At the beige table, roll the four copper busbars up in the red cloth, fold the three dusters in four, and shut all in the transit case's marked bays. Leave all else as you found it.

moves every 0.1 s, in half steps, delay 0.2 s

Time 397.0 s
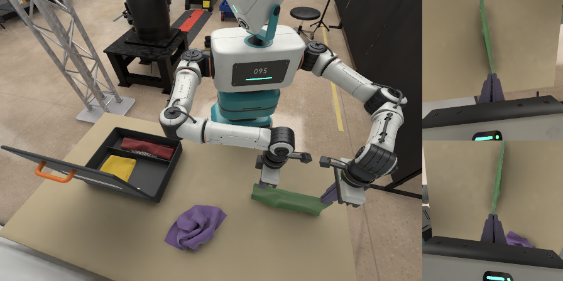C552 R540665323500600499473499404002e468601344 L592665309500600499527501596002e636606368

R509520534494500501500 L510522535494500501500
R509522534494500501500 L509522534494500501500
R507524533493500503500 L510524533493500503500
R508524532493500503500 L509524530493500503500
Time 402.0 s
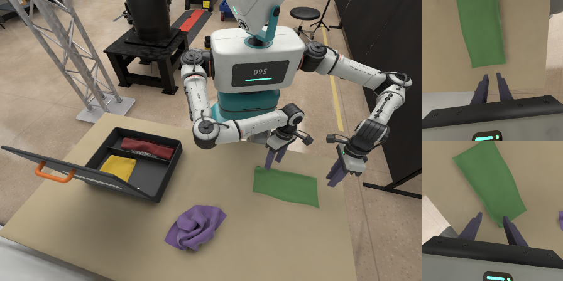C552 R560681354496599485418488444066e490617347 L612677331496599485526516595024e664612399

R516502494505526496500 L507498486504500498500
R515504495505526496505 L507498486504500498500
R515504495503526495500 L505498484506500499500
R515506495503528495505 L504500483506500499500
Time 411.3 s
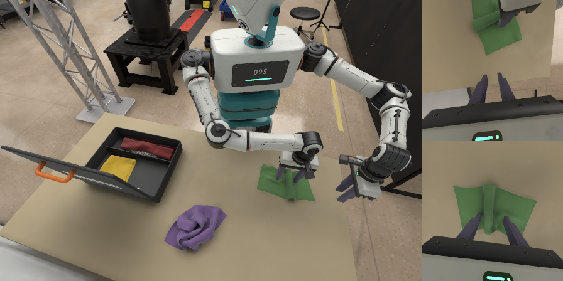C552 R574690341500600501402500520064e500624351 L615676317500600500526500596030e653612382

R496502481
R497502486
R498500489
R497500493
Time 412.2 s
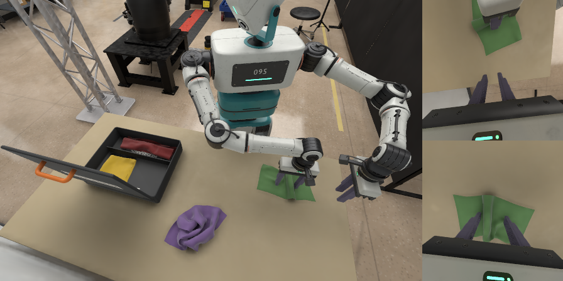C552 R573691335500600500402500519067e499623351 L615676317500600500526500596030e653612382

R502500508498508496500
R502502511499512494500
R502504511500512493500
R502506508501508496500
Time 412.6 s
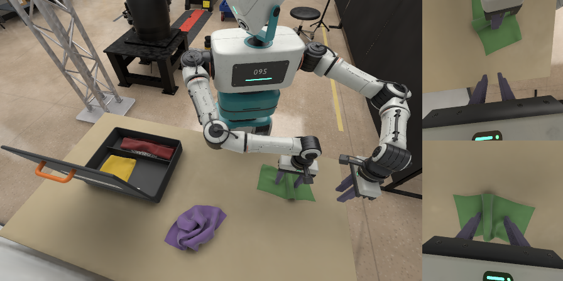C552 R573691336502600499403502523067e498624351 L615676317500600500526500596030e653612382

R499508504499504497500
hold
hold
hold
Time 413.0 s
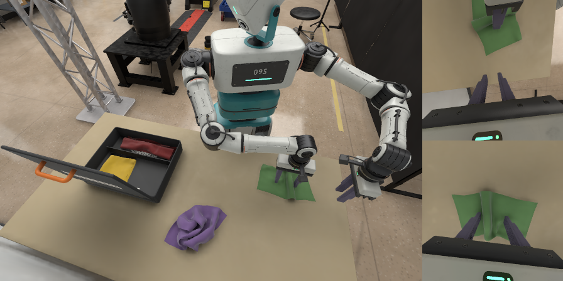C552 R573692338505600498404505528067e496626350 L615676317500600500526500596030e653612382

hold
R502502501
hold
R500504500
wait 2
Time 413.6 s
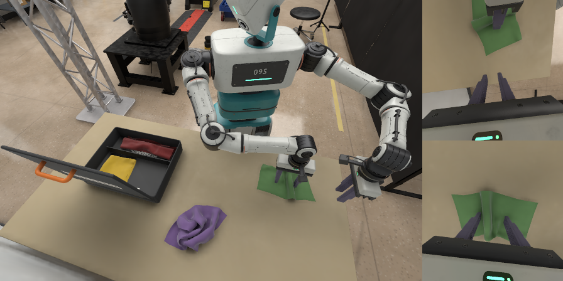C552 R573693338505600498404505528067e496626350 L615676317500600500526500596030e653612382

hold
hold
R500502500500502500495
hold
R500502500500500500500
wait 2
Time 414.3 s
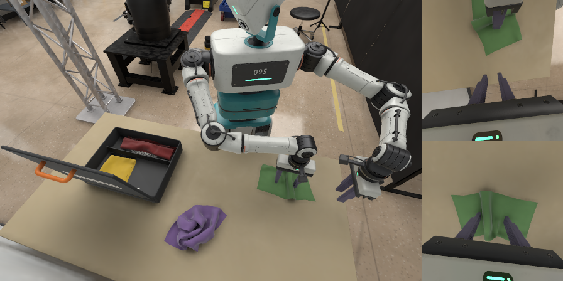C552 R573693338505600499404505529067e496626351 L615676317500600500526500596030e653612382

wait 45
R500502500500500500492
R497502501
R494502501501500498490
R492502502501500498493
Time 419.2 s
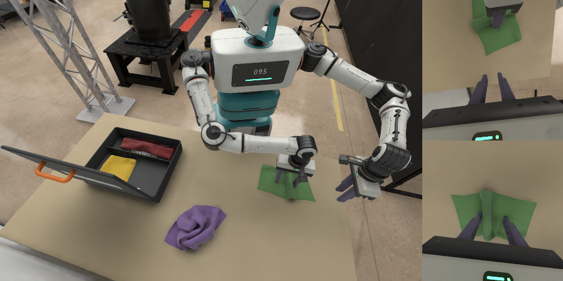C552 R573693338504600499404504529058e496626351 L615676317500600500526500596030e653612382

R492502502500500500490
R492504502
R492504502500500500490
R492504502500500500490
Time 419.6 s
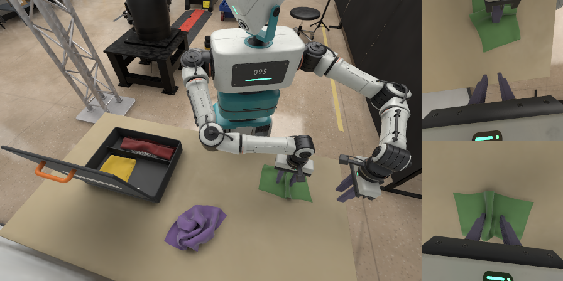C552 R572693338505600499404505529042e494626350 L615676317500600500526500596030e653612382

R492504502500500500494
R492504502
R492504502500500500493
R491504503
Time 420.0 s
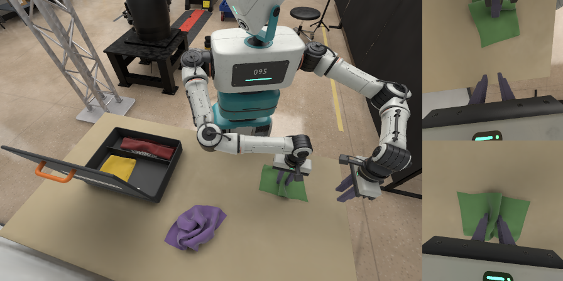C552 R570693339505600499404505528026e492627350 L615676317500600500526500596030e653612382

R491504503500500500493
R491504503
R492504502502500501495
R489504502
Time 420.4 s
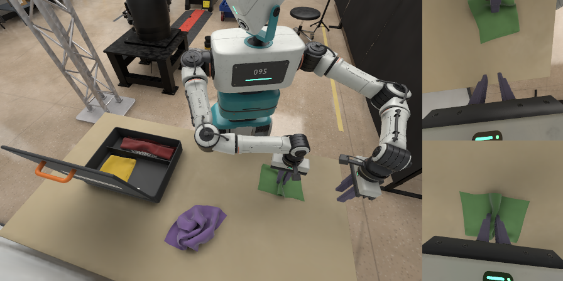C552 R568693339505600498404506528013e490627350 L615676317500600500526500596030e653612382

R489504502
R491504503
R492504502
hold
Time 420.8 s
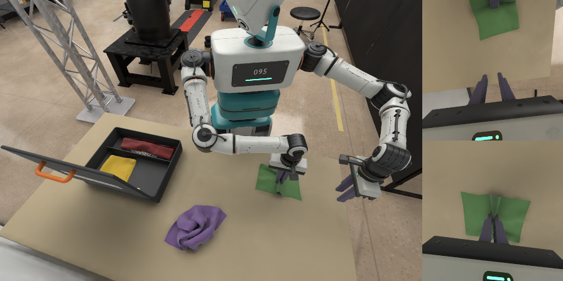C552 R567693340505600499404505528007e489627349 L615676317500600500526500596030e653612382

hold
R497504501
hold
hold
R500500500
R497502501
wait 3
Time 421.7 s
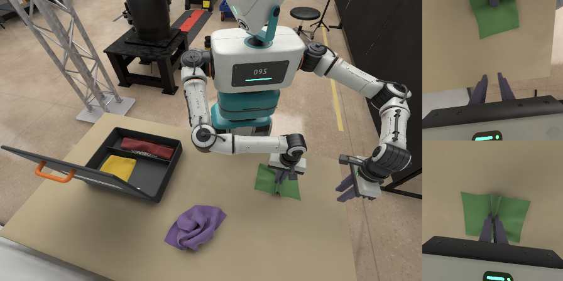C552 R566693340505600499404505528006e488627349 L615676317500600500526500596030e653612382

R501502498500500500505
R503500499500500500495
R503500499
hold
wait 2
